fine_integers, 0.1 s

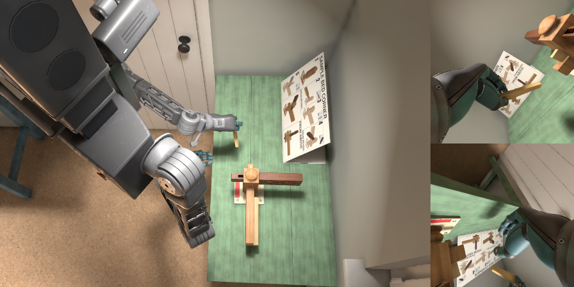R 253 -133 890, 75 -66 5, 52 53 -67, 35, tips 15 22 125, 24 72 125, 6 72 125, -10 40 66. L 391 -157 1034, 54 -2 -84, -44 84 -30, 5, tips 15 -35 124, 24 -56 125, 7 -55 125, -10 -43 56. Base. Camera -115 -539 2442, 26 26 -93, 62 -78 -4
25276,-13343,89019,-52,16382,-11473,3543,1514,2160,12455,2363,7212,12522,604,7194,12549,-991,4029,6601,39091,-15710,103371,-7180,24827,-2349,510,1517,-3542,12381,2379,-5572,12494,689,-5533,12510,-1003,-4297,5562,0,0,0

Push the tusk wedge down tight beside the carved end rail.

24526,-13350,88411,-35,16395,-11286,3572,1524,2170,12456,2359,7200,12519,602,7188,12552,-988,4030,6547,37743,-16328,104855,-5496,24525,-3543,0,1707,-5092,11831,2252,-4814,12211,552,-4781,12148,-1000,-4300,5553,3,0,0
